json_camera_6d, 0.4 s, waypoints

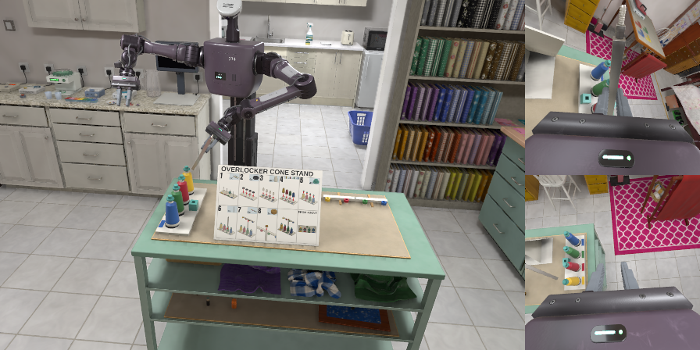R -622 -320 1718, -8 99 -13, -100 -8 4, 30. L -254 -118 1717, -56 75 -35, -79 -61 -5, 13. Base. Camera 1808, 4 -89 -46
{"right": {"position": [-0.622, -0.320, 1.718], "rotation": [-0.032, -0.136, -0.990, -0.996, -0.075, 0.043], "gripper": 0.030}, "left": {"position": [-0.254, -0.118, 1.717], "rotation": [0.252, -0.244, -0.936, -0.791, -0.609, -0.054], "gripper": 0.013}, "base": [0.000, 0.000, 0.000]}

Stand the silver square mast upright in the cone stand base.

{"right": {"position": [-0.622, -0.320, 1.718], "rotation": [-0.032, -0.136, -0.990, -0.996, -0.075, 0.043], "gripper": 0.030}, "left": {"position": [-0.280, -0.127, 1.686], "rotation": [0.197, -0.561, -0.804, -0.897, -0.434, 0.084], "gripper": 0.000}, "base": [0.000, 0.000, 0.000]}
